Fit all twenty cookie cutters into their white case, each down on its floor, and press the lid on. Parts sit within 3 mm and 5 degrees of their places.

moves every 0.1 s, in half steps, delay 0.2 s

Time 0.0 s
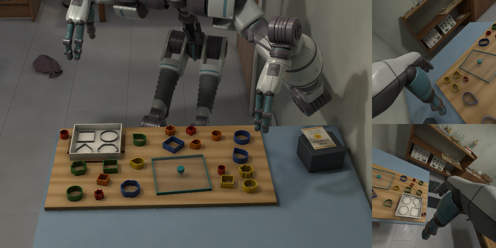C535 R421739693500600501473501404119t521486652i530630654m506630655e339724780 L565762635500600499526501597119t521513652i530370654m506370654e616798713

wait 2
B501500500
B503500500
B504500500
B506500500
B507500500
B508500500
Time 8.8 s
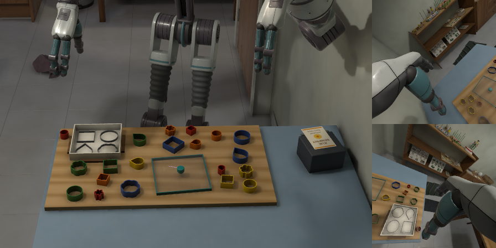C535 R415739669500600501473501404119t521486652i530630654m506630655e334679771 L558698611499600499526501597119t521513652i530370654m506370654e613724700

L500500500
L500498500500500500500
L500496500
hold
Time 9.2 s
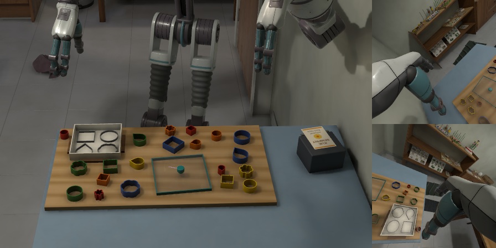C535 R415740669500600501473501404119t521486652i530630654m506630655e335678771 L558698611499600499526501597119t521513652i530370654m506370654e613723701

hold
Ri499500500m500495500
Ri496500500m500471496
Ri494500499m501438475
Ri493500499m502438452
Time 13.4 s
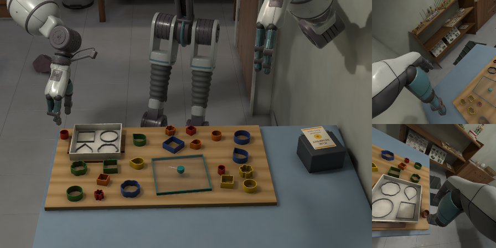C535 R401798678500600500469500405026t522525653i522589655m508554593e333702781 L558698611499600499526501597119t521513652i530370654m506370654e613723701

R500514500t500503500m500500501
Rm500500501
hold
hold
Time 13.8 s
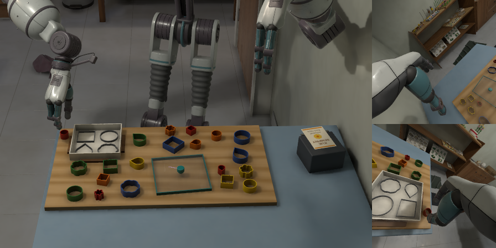C535 R401802678501600500469500405024t522527653i522588655m508554593e334704781 L558698610499600499526501597119t521513652i530370654m506370654e613723701

R499524498501502502500
R497546497503502501500
R497558499
R499546496
R499528498
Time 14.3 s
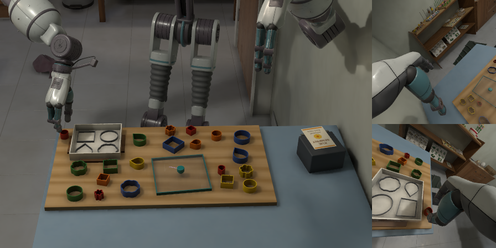C535 R400807678500600501468501405023t522527653i522588655m508554593e335706779 L558698611499600499526501597119t521513652i530370654m506370654e613723701

hold
hold
hold
Rt499502500i500497500
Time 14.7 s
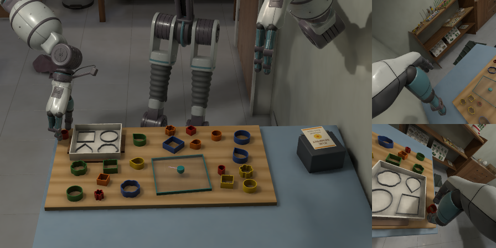C535 R400813677500600501468501405023t522527653i522588655m508554593e336709778 L558698610499600499526501597119t521513652i530370654m506370654e613723701

Rt500505500i501494500
R500500500t500505500
Rt500505500i501494500
Rt499504500i500495500
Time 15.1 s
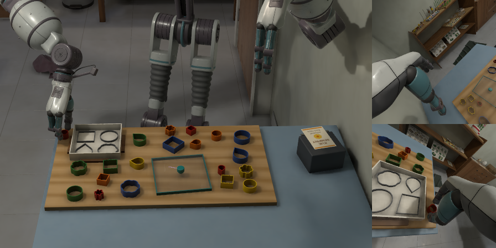C535 R400813677500600501468501405018t522531653i523584655m508554593e336709778 L558698610499600499526501597119t521513652i530370654m506370654e613723701

Rt500504500
Rt500501500
Rt501504499i501495499m500500498
Rt501505498i501494498m500499496
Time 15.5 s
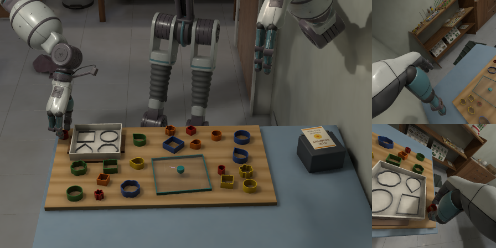C535 R400813677500600501468501405013t521534654i523581655m508554593e336709778 L558698611499600499526501597119t521513652i530370654m506370654e613723701

Rt501507498i501492498
Rm500500496
Rm500500496
Rm500500496
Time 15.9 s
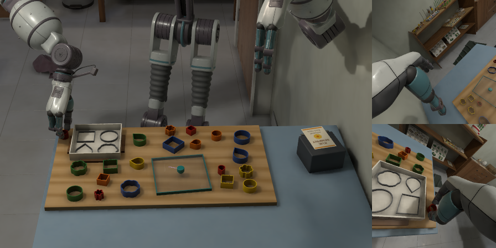C535 R400813677500600501468501405012t521534653i523579655m509553589e336709778 L558698610499600499526501597119t521513652i530370654m506370654e613723701

R500498500m500500496
R500480500
R502462499m500500497e494478500
R506452500
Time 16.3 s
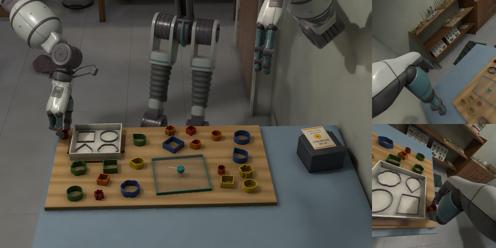C535 R400813677500600501468501405012t521534653i523579655m509554584e336709778 L558698610499600499526501597119t521513652i530370654m506370654e613723701

R516456503m500501498
R534456501501502502500
R555462500
R580478498500504500500
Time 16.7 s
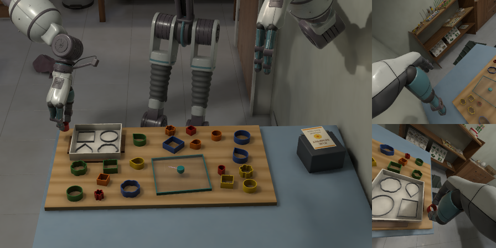C535 R402803677500600500468500405012t521534653i523579655m509555582e335705779 L558698611499600499526501597119t521513652i530370654m506370654e613723701

R594492498502504499500
R605500498502506499500e544524424
R603500499e548524423
R589500500500504500500
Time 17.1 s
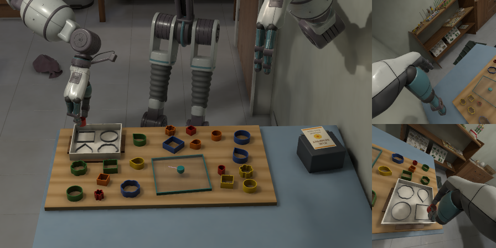C535 R419799677500600501465501406012t521534653i523579655m509555581e339707770 L558698611500600499526501597119t521513652i530370654m506370654e613723701

R570504502
R546510499500502500500
R528522501500502500500
R513530502
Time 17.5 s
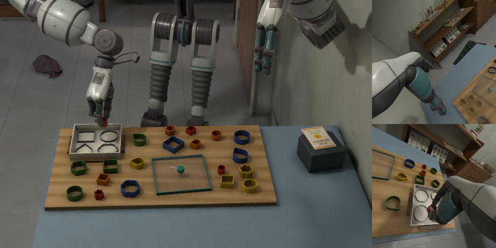C535 R436799677500600501463501407012t521534653i523579655m509555581e347712757 L558698610499600499526501597119t521513652i530370654m506370654e613723701

R506526500
R500516500
hold
hold
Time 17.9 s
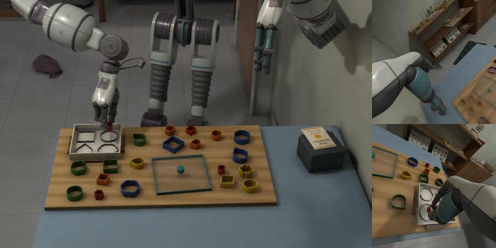C535 R439805677500600501462501407012t521534653i523579655m509555581e351716754 L558698610499600499526501597119t521513652i530370654m506370654e613723701

hold
hold
R499502498499500498500
R499504498
R499504498499500498500
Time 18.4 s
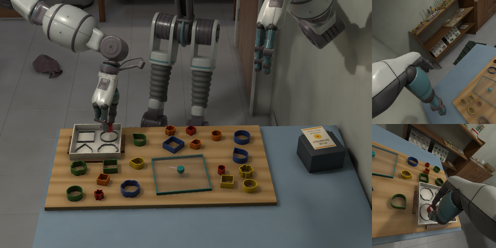C535 R439805677500600501462501407012t521534653i523579655m509555581e351716754 L558698611499600499526501597119t521513652i530370654m506370654e613723701

R499504498
R499506498
R500510500
R500512500
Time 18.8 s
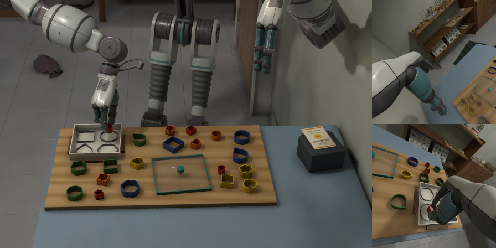C535 R439806677501600501462501407012t521534653i523579655m509555581e351717754 L558698611499600499526501597119t521513652i530370654m506370654e613723701

R500512500
R500510500
R500512500
R500512500
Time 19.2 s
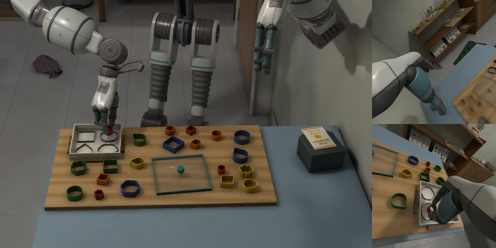C535 R439808677501600501462501407012t521534653i523579655m509555581e351718754 L558698610499600499526501597119t521513652i530370654m506370654e613723701

R501512502
R500510500
R500510500
R500506500
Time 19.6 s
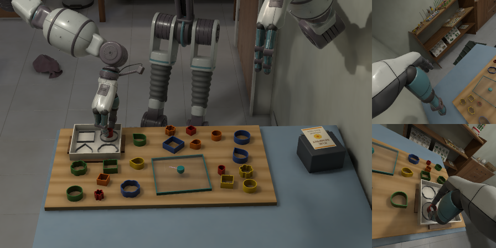C535 R439810677501600501462501407012t521534653i523579655m509555581e351719754 L558698610499600499526501597119t521513652i530370654m506370654e613723701

hold
hold
Rt501505499i501495499
Rt500502500i500498500
Rt500499500i500501500
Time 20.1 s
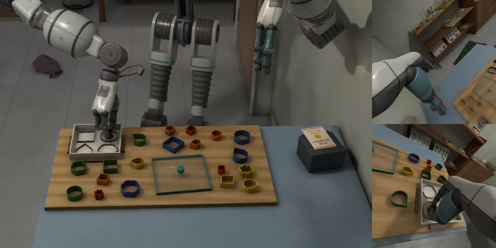C535 R439812677501600501462501407012t521534653i523579655m509555581e352720754 L558698611499600499526501597119t521513652i530370654m506370654e613723701

hold
Rt500499500i500501500
Rt500499500i500501500
Rt500497500i499503500
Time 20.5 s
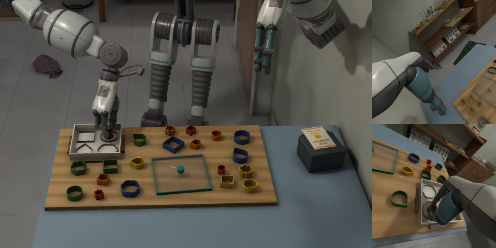C535 R439812677501600501462501407015t521533653i523580655m509555581e352720754 L558698610499600499526501597119t521513652i530370654m506370654e613723701

hold
Ri499504500m500500503
Rt501500500m500501505
Rt500501500m500500505
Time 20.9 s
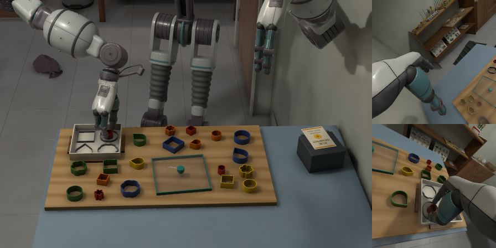C535 R439812677501600501462501407019t521530653i523583655m509555581e352720754 L558698611499600499526501597119t521513652i530370654m506370654e613723701

Rm500501505
Rm500500503
Rm500500503
Rm500500503
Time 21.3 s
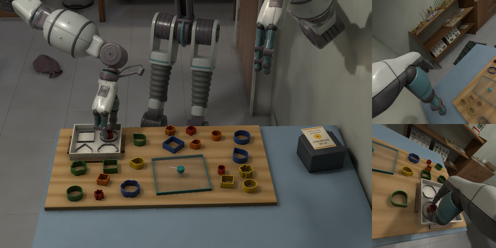C535 R439812677501600501462501407020t521531653i522586655m509555588e352720754 L558698611499600499526501597119t521513652i530370654m506370654e613723701

R500498500t500499500
R500482500m500500502
R499462498
R500452494m500499502
R501456485502498499500
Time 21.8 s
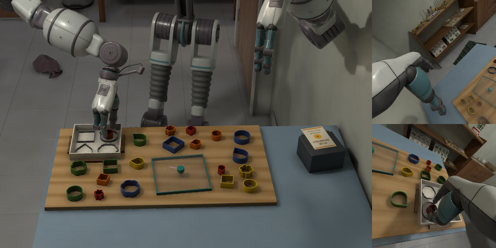C535 R439809677501600500462501407020t521530653i522586655m509555591e351719755 L558698610499600499526501597119t521513652i530370654m506370654e613723701

R501462464500496500500
R501470441500494500500
R502484417500494500500e521478461
R502494398500492500500
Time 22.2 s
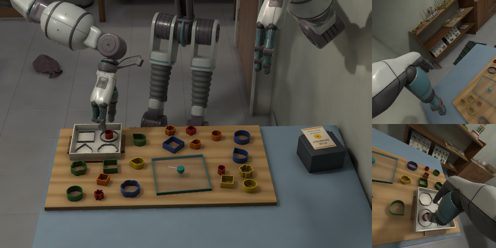C535 R439800672501600500464501407020t521530653i522586655m509554593e351714753 L558698611499600499526501597119t521513652i530370654m506370654e613723701

R501498390500490500500
R501500390500490500500
R501498390498490501500
R501498390498490501500
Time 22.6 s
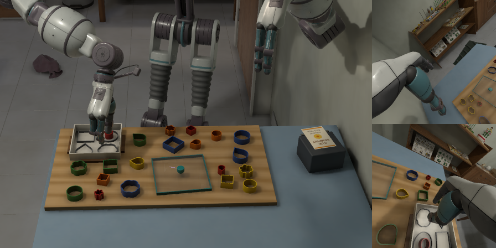C535 R439799651501600502470502405020t521530653i522586655m509554593e356711744 L558698610500600499526501597119t521513652i530370654m506370654e613723701

R501498390498492501500
R501500390498492501500
R501502390498490501500
R500500392498490501500
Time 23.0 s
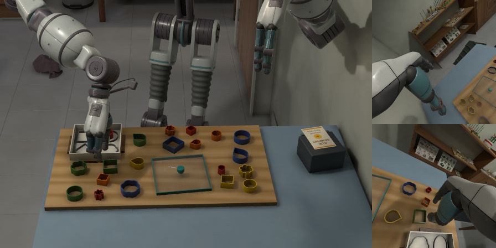C535 R439799628500600502476502403020t521530653i522586655m509554593e366710734 L558698611500600499526501597119t521513652i530370654m506370654e613723701

R500498407496492499500
R500502426496494499500
R500518451
R500534468498498501500
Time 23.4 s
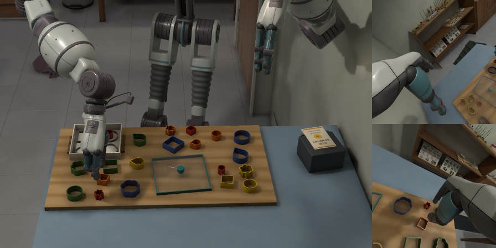C535 R439799608500600501482502402020t521530653i522586655m509554593e378709724 L558698610500600499526501597119t521513652i530370654m506370654e613723701

R499544485
R500542494
R500526500
R500510500
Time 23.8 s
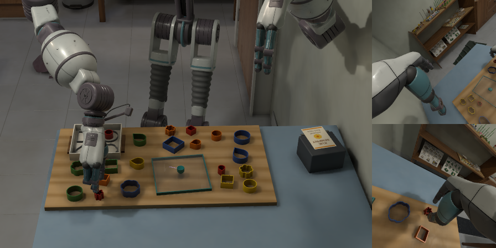C535 R439805602500600501484501401020t521530653i522586655m509554593e385712720 L558698610500600499526501597119t521513652i530370654m506370654e613723701

hold
hold
hold
hold
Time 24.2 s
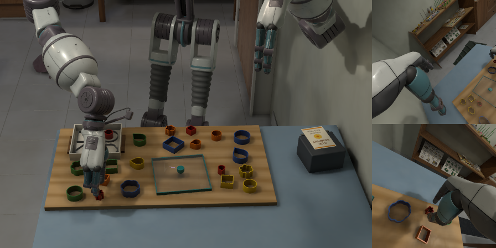C535 R439808602500600501484501401020t521530653i522586655m509554593e386714720 L558698611499600499526501597119t521513652i530370654m506370654e613723701

R497512499
R497524497
R497530499
R499524498
R500514500
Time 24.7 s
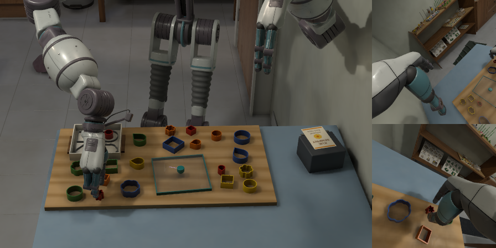C535 R439810601500600501484501401020t521530653i522586655m509554593e387715720 L558698611499600499526501597119t521513652i530370654m506370654e613723701

R500506500500498500500
hold
hold
Rt500502500i500496500
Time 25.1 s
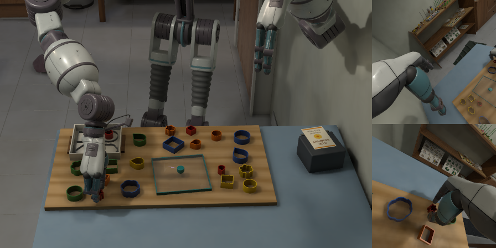C535 R439814601500600501484501401020t521530653i522586655m509554593e388717720 L558698610499600499526501597119t521513652i530370654m506370654e613723701

Rt500505500i501493500
Rt500508500i501493500
Rt500504500i501494500
Rt500504500
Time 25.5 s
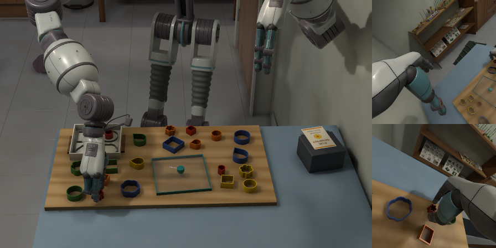C535 R438814601500600501484501401016t521532653i523582655m509554593e388717720 L558698610499600499526501597119t521513652i530370654m506370654e613723701

Rt500501500i500496499
Rt501505499i501494498m500500497
Ri501494498m500499496
Rt501508498i501493498m500499496
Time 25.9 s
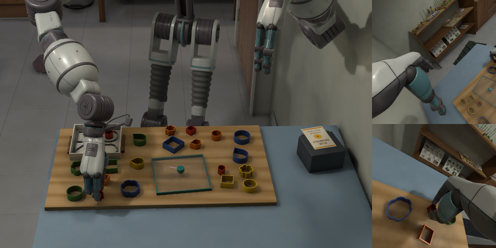C535 R438813601500600501484501401010t521536654i523578655m509554593e388717720 L558698611499600499526501597119t521513652i530370654m506370654e613723701

Rm500500496
Rt500507499m500500496
Rt500506499m500500496
hold
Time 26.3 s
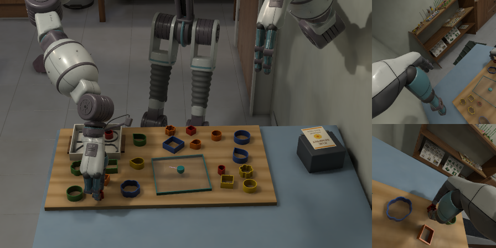C535 R438814601500600501484501401008t522536653i524577655m509554588e388717720 L558698610499600499526501597119t521513652i530370654m506370654e613723701

R500496500m500500496
R500480500
R501462502
R500452506m500502499
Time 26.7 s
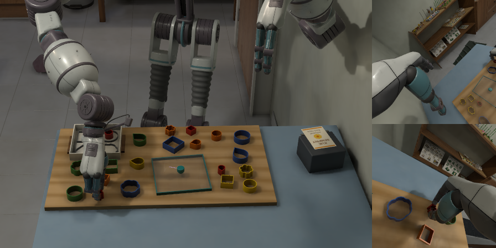C535 R438813601500600501484501401009t521536654i524577655m509554584e388717720 L558698610499600499526501597119t521513652i530370654m506370654e613723701

R499454515
R501456534500498500500
R502458550500496500500
R500474574502494499500
